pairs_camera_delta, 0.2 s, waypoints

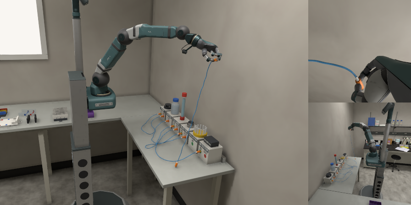R 317 -211 1237, 28 86 -42, 95 -20 23, 2, tips 17 34 106, 19 57 108, 6 45 62. Camera 897, 4 -94 -34

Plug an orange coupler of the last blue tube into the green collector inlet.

position x=+11 y=-10 z=+8 rotation rx=+0.0 ry=-0.6 rz=-0.8 grip=-2 thumb thumb_x=+1 thumb_y=+11 thumb_z=-5 index index_x=+3 index_y=-13 index_z=-9 middle middle_x=+0 middle_y=+0 middle_z=+0
